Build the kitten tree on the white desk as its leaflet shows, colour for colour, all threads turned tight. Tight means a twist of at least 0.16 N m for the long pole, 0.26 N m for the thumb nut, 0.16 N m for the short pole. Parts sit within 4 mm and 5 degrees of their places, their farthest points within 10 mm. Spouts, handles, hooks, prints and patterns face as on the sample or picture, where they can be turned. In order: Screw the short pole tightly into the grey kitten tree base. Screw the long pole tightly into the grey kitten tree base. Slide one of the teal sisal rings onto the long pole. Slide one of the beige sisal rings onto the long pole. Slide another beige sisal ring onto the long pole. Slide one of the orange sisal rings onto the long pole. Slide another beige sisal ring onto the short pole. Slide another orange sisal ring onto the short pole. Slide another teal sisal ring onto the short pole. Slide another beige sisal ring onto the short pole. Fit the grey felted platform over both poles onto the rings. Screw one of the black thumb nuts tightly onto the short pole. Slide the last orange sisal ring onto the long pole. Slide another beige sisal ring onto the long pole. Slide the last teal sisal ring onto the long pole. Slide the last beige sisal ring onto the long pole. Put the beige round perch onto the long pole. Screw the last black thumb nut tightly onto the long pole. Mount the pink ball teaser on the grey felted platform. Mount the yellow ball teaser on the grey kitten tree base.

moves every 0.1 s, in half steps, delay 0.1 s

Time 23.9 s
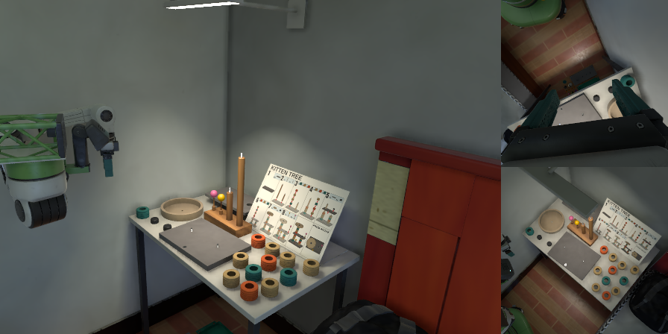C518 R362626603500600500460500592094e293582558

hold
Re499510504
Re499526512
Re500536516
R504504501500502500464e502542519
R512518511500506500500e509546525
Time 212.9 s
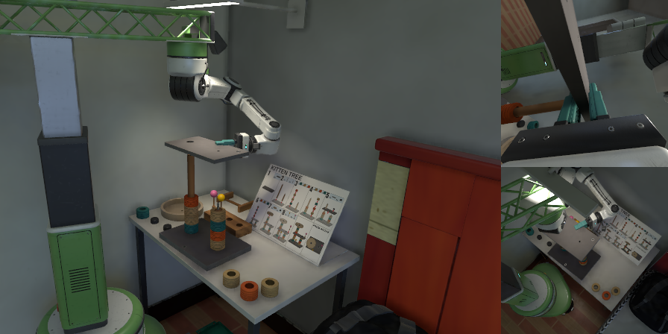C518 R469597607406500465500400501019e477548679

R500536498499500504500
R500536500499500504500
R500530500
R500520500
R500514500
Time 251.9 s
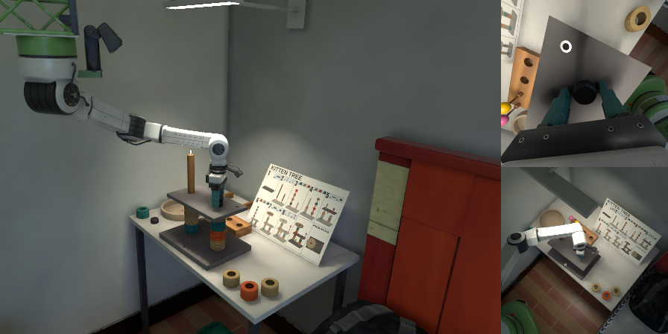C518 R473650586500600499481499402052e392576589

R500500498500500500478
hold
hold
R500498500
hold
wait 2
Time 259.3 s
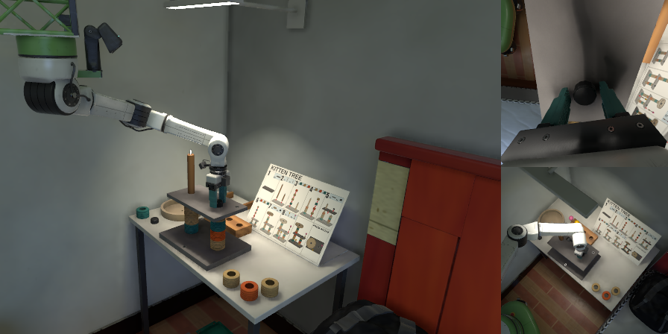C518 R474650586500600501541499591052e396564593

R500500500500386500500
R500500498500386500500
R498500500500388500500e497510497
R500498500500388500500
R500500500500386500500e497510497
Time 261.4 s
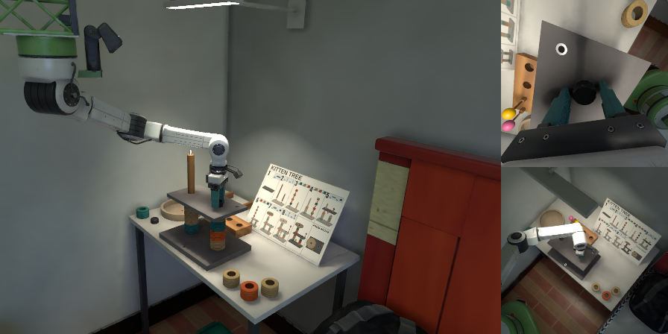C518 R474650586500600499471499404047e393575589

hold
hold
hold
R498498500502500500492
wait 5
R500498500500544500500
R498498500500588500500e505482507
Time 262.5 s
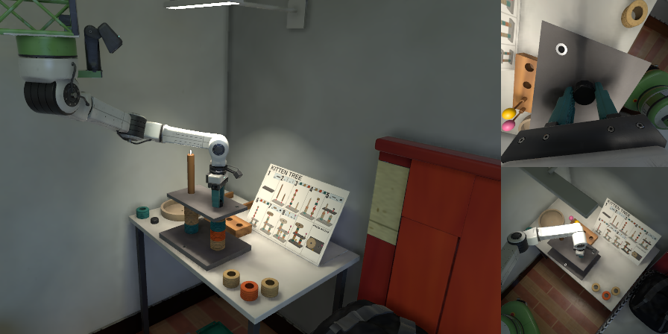C518 R474650586500600499471499404037e392575589

R498498500500608500500
R498498500500608500500
R498498500500610500500e505480507
R498498500500610500500
R498498500500608500500
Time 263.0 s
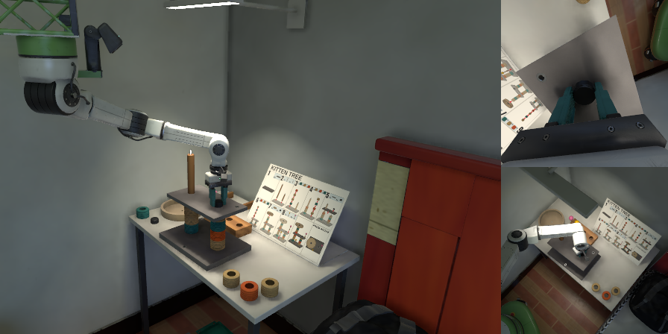C518 R474650586499600500407499463037e394571591

R498498500500608500500e503484505
R498498500500610500500
R498498500500610500500
R498498500500610500500e501486504
R498498500500608500500
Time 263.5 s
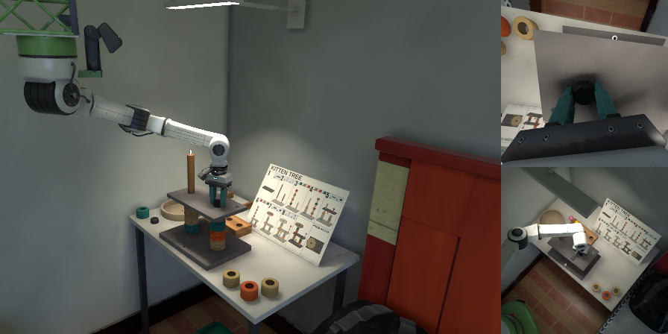C518 R474650586499600500418499557037e395568591

R498498500500608500500e503486505
R498498500498610500500
R498498500498610500500e501488504
R498498500500608500500
R498498500500608500500
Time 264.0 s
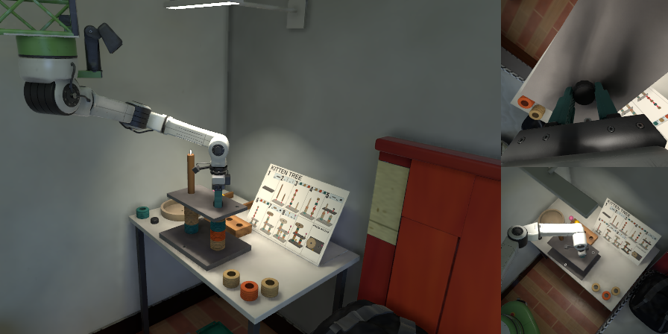C518 R474650586500600501503499600037e396565592

R498498500500610500500e502490502
R498498500500610500500
R498498500500610502500
R498498500500610502500e502490502
R498498500500612502500
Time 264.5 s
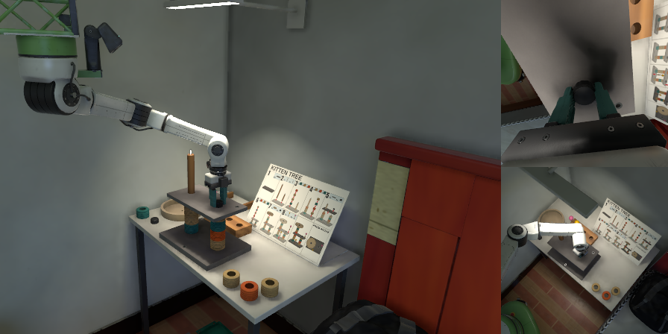C518 R474650586501600501584499554037e396563593

R500500498500614500500e504492501
R499500496500608500504
R498500498500574500490
R498500498500534500490
hold
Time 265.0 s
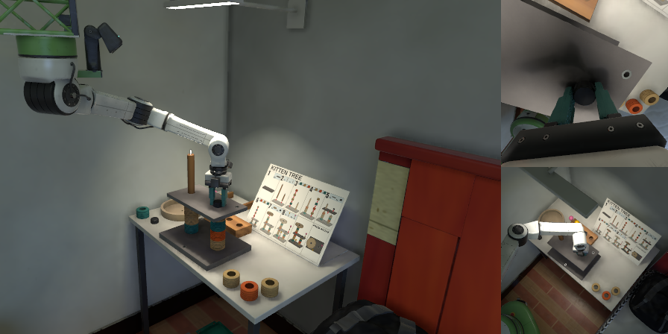C518 R474650586500600500596500473038e397561593

hold
hold
R498500500500504500504
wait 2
R500500500500536500490e504492501
R500500500500564500500
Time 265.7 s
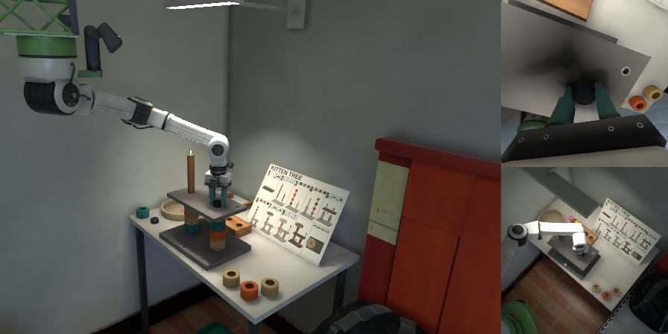C518 R474650586500600500594500467037e397561593

R498500500500552500500
hold
R498500500
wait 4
R498500500500508500521
hold
hold
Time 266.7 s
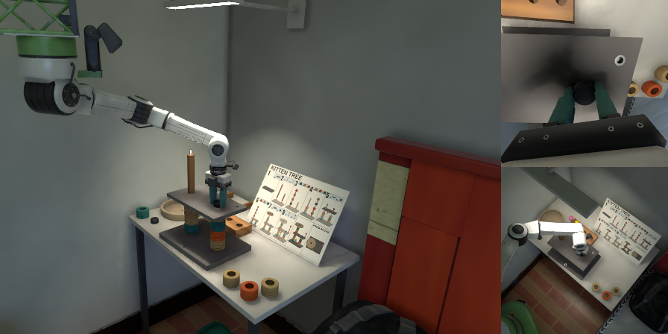C518 R474650586500600500583500444037e397560593

hold
hold
hold
hold
hold
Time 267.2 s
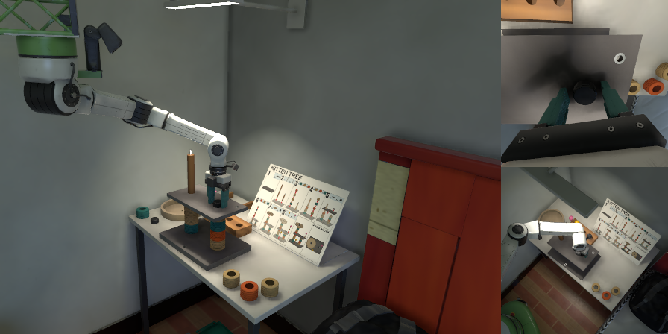C518 R473650586500600500581500441058e397560593

R500476500
R504454499500500500524
R528444494505508495500
R555454483510516492500e539466492
R574478471515522489500
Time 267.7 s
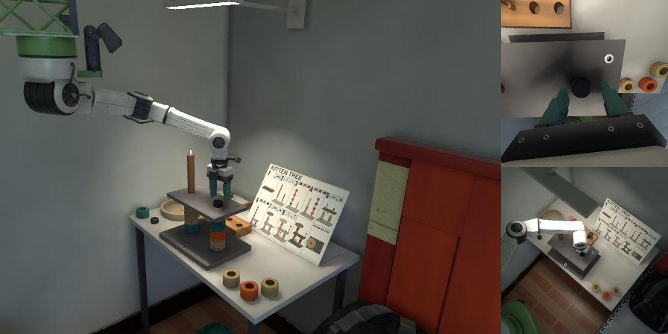C518 R477642585503600502578499438059e397556594

R580504462516526485500
R573520449516530483500
R560520440516530481500
R547518428515530481500e533500481
R534516421513528480500
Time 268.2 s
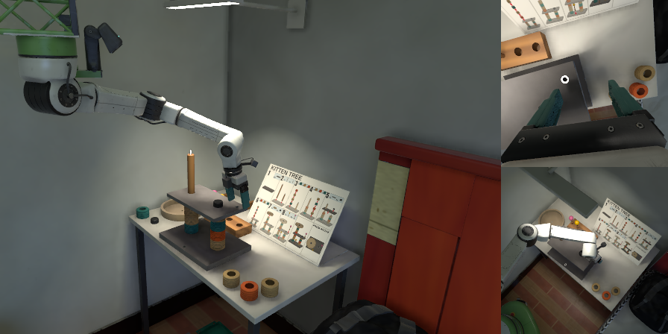C518 R497644571521597515558500419082e412555587

R522516411513528478500
R513518405511530478500
R509524406509530477500
R507534411509528477500
R506546417509528477500
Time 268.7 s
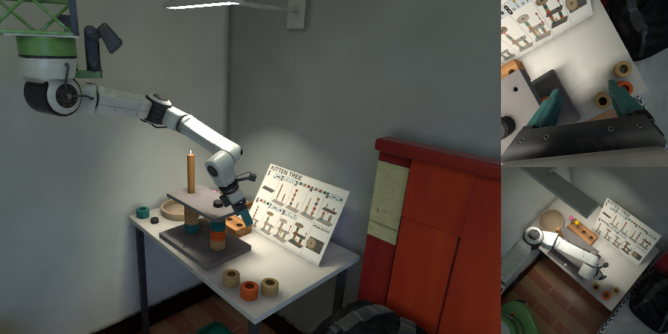C518 R501649550541590516537499407082e416557584

R509554424507530477500
R509562430505530479500
R508568436503528476500
R509574443503528476500
R508578444503530476500
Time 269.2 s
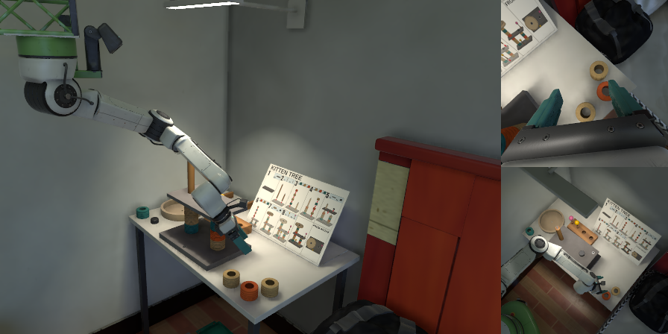C518 R503665531562578507512499401082e418571577

R509580449501528476500
R508580455499526477500
R507566467498522483500
R505546479499516487500
R502524490
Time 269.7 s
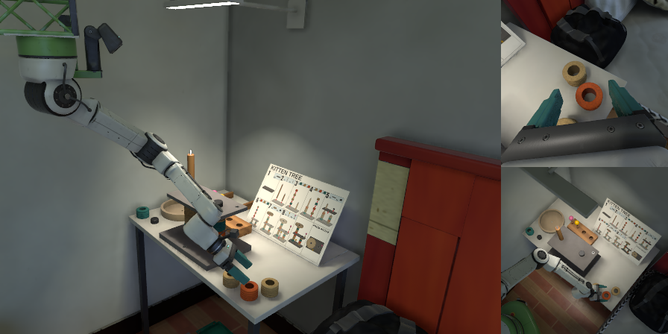C518 R505684519575566491488499401082e414590567

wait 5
R500500502
hold
hold
hold
R506514499
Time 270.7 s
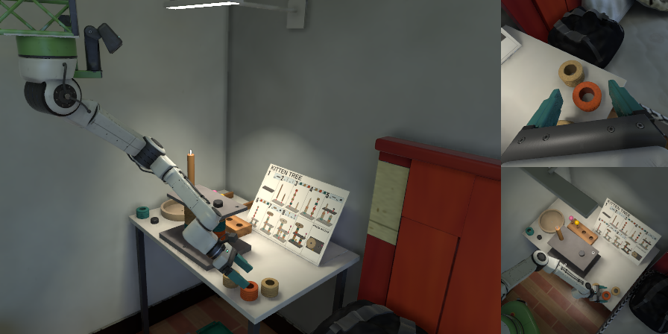C518 R505687518576564489487500401082e413593566

R513528499
R517538496
R515540495500500500470
R513536497
R511530498
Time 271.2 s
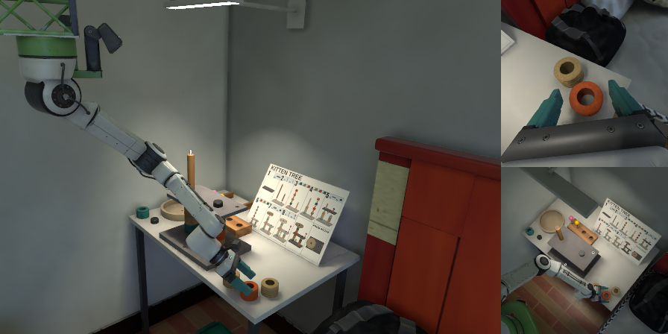C518 R509695518576564489487500401082e416598557

R506518499
R502506498
hold
hold
hold
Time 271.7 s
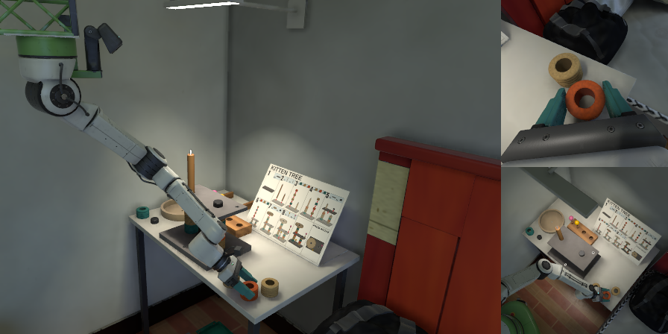C518 R510698518576564489487500401060e416599555

R500476500
R500450502500500500492
R490422510500496500500
R475410519500490500500e470462569
R460406534500480500500e448472570
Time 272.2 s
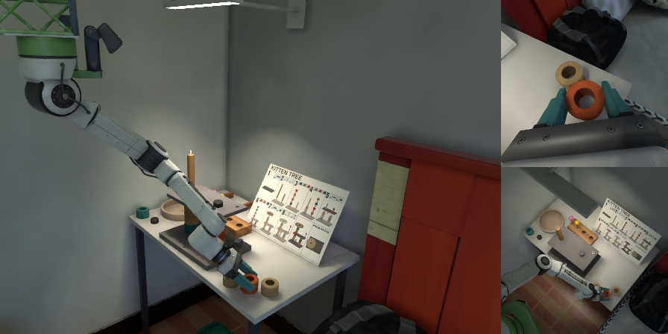C518 R510689518576564490488500401060e416593562

R449412544500474500500e437480564
R446416551500472498500e436482558
R447416556500470498500e437482552
R450414561500470500500e443478547
R455414564500470500500
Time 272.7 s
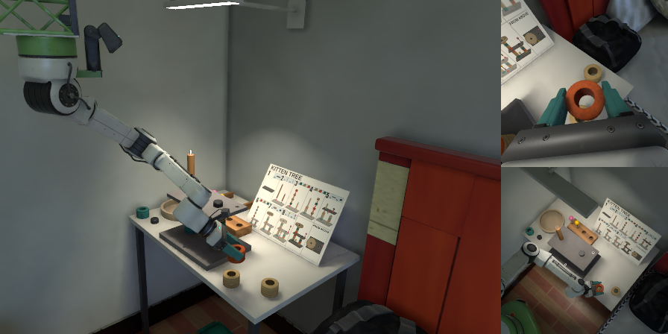C518 R497666530576564507510500400060e401587578

R459416565500470500500
R461416567500468500500
R464414570500470500500
R467414573500470500500
R473416576502470500500e466470525
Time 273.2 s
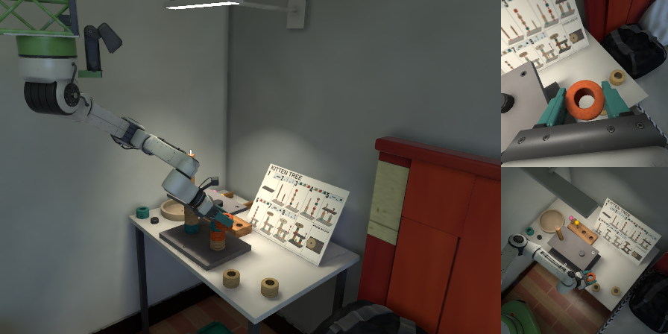C518 R485644546572565527535499407060e388579589

R475418576502470500500
R472420578500470498500
R468422581500470498500
R465426582500470500500
R463430586500468500500
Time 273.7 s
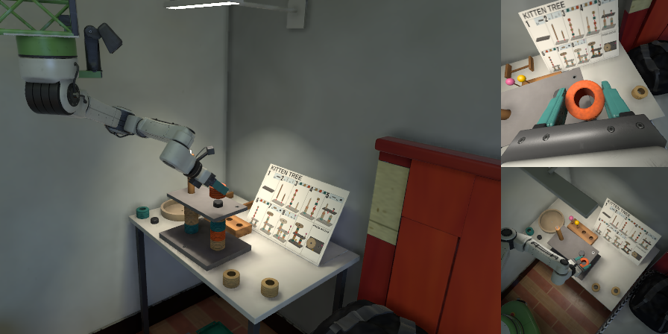C518 R477623567562564545559500419060e379570595

R456436587500468500500
R452442588500470500500
R449446589502470500500e450474512
R447450591502470500500
R445454590500470500500
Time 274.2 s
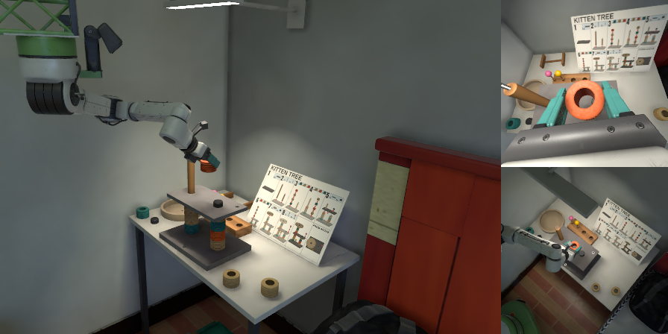C518 R464605592546564562581500441060e365560600

R441458589500470500500
R439462591500470500500
R439468589500472500500
R443486580500474500500
R453506565502478500500
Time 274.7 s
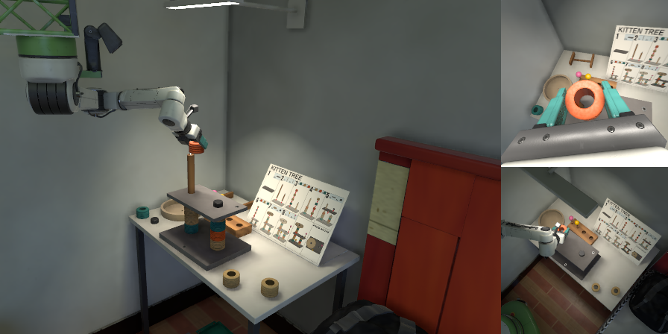C518 R450596613530565570592500462060e354554600

R471524541
R488532516500496500500
R497522503500498500500
hold
hold
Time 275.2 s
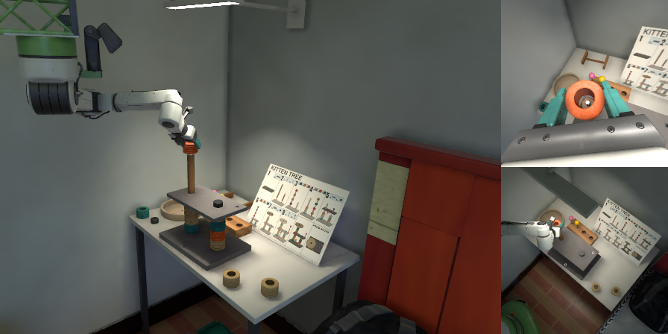C518 R443601623522564574596500472060e349556599

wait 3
R498498498
hold
R500500498
hold
hold
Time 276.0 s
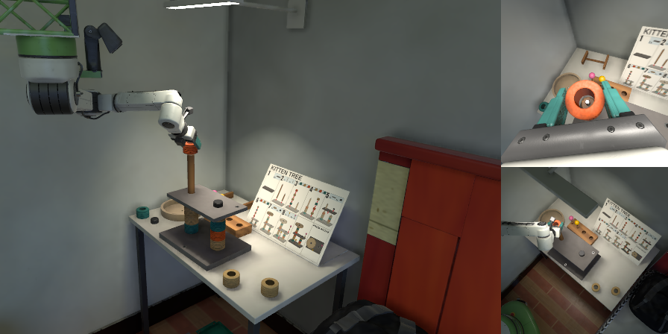C518 R443601623522564574596500472060e349556599

hold
R500506500
R500514498
R500524498
R500532500
R500554500
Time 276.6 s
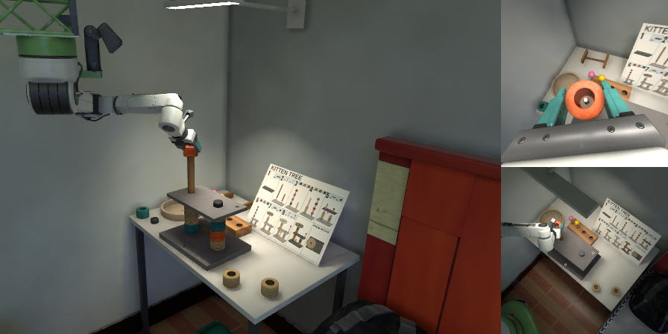C518 R443605622522564573596500472060e350558599

R500574500
R500590498
R500594500
R500598500
R498596498
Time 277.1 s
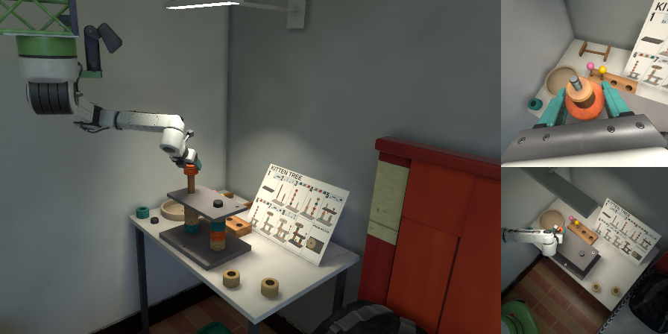C518 R443626623522564574596500472060e350568596

R498584498e502546480
R498566498e504538482
R498546500e503526488
R500528500
hold
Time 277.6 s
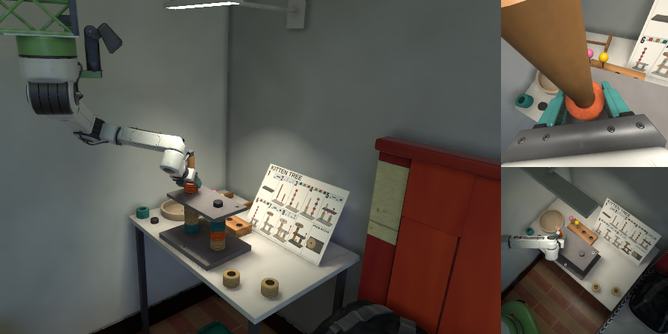C518 R443644623522564574596500472060e352579591

R500502498
hold
hold
R500500500500500500522
hold
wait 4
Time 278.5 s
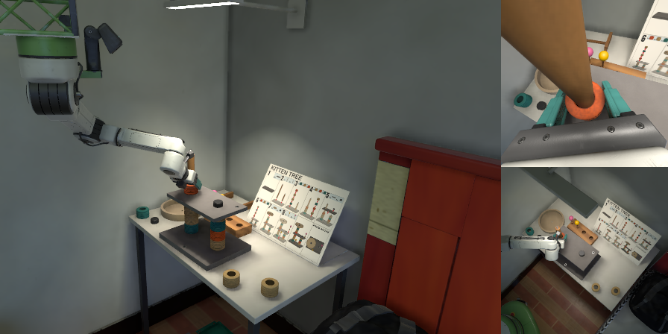C518 R443645622522564573596500472066e352579591

hold
hold
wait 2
R493490478
R486482452
R486474423500504500500
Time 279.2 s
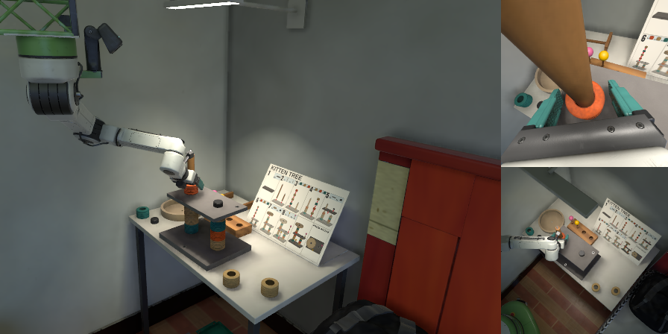C518 R443645621522564573596500472082e352579591

R493474404500508500500
R512480392500514500500
R532492390500522500500e532518495
R545506391500528500500e543522491
R545516391500528500500e548526488
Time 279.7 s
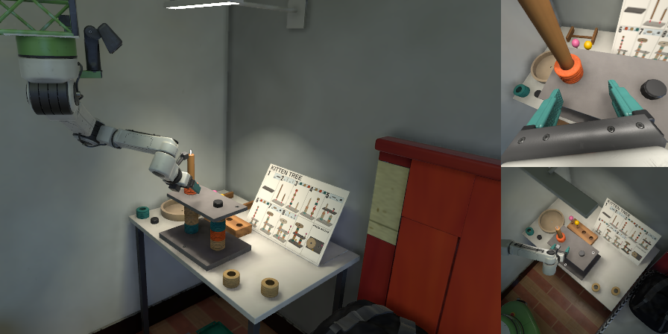C518 R444639596530564571592499462082e353581590

R543524391500528500500e552528485
R542530393500528500500e553530483
R543536397500530500500e554530479
R545544399500530500500e555532475
R549552406500530500500e555532473
